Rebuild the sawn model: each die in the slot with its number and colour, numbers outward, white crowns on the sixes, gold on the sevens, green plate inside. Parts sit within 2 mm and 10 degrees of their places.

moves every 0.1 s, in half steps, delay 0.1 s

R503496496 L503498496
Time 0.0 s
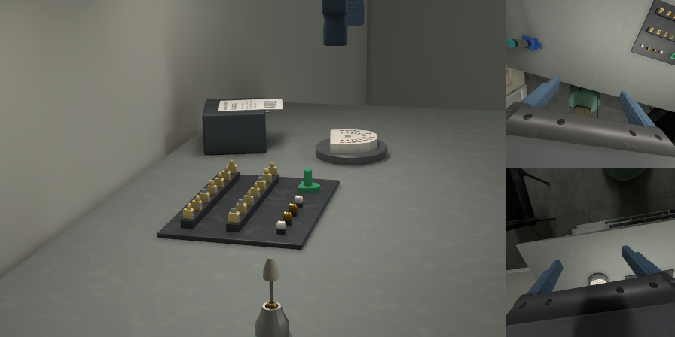C518 R606548574500600500476500403110e728479607 L520531449500600500524500597110e555493328

B502500503
B508499512
L498498496 B515498522
B522498532
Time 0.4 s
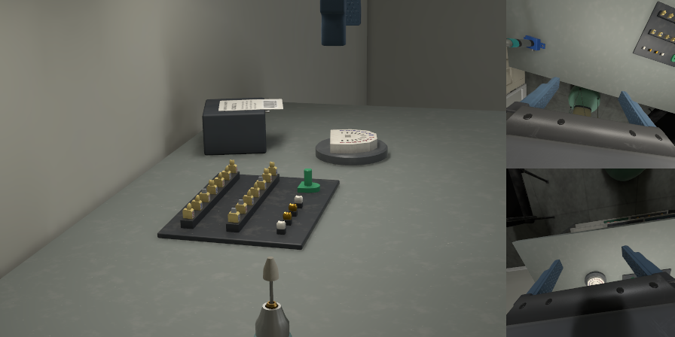C518 R601547572500600500479500402110e724479608 L518530444500600500522500598110e555493326

B527497539
B530497543
B530497544
B529498543
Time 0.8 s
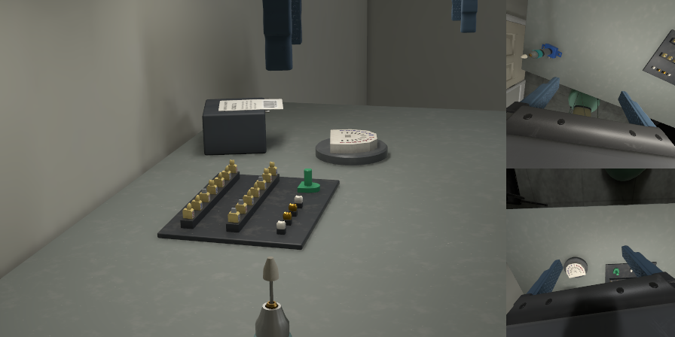C518 R575548563500600500489500401110e692478612 L505532428501600500511500599110e556493313

B526498538
B521498531
B514498521
R504498501
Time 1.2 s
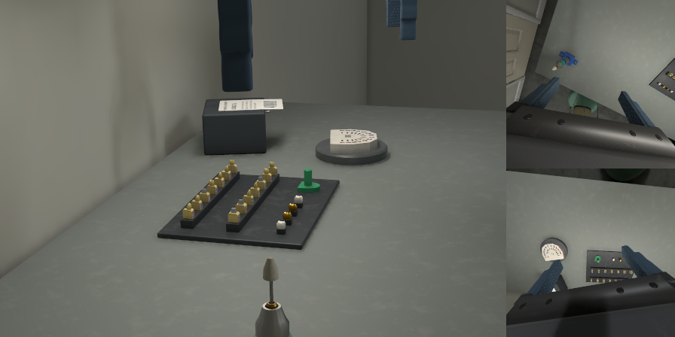C518 R548548549500600500501500400110e660479612 L495531406500600500499500600110e559492299

hold
hold
hold
hold
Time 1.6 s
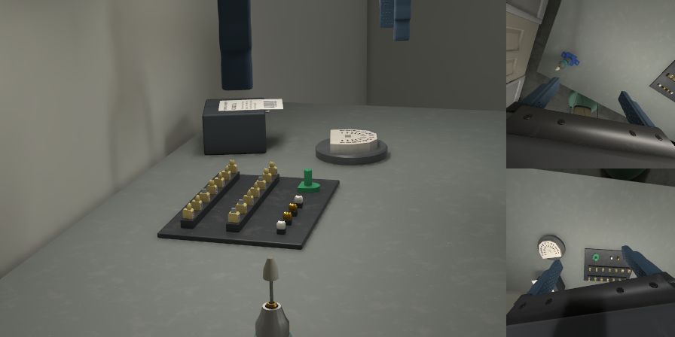C518 R547547549500600500502500400110e656480612 L495530405500600500499500600110e559492297

hold
hold
hold
hold
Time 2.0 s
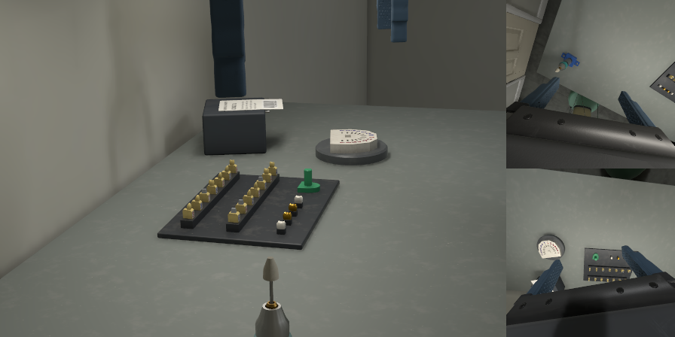C518 R546548548500600500502500400110e656479612 L494531405501600500499500600110e559493297

hold
R493500495500498500500
R480506494500496500480
R465512491500488500500
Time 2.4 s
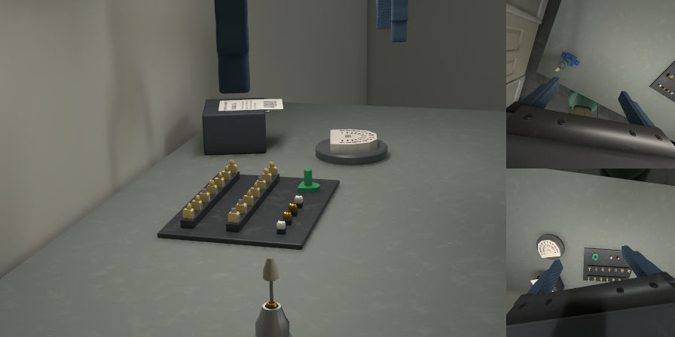C518 R545548548500600500503500400110e655479611 L495531405500600500499500600110e559493297

R455516489500478500460
R445520489500470500472
R440522488500466502464
R436522487500464502500
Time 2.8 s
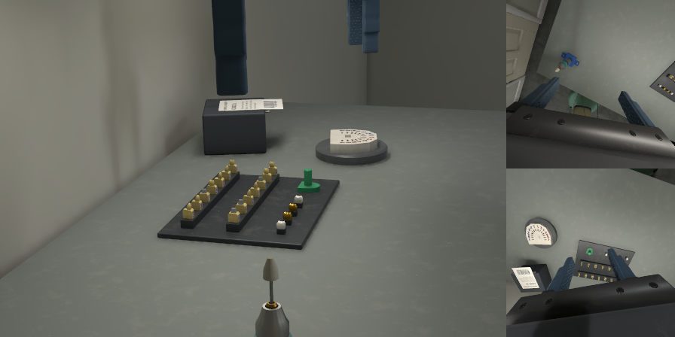C518 R534553547501600500520500402052e645473608 L494531405500600500499500600110e559493297

R436522487500462502487
R434522485500460502500
R434522485500462500500
R434522485500462500500
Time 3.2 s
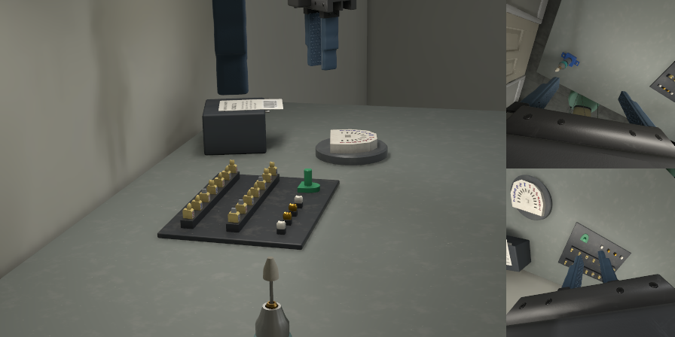C518 R519558544501600500547500412028e630469602 L494531405500600500499500600110e559493297

R434524487500462502500
R434522487498462502500
R436522487498462502500
R436524487500462502500
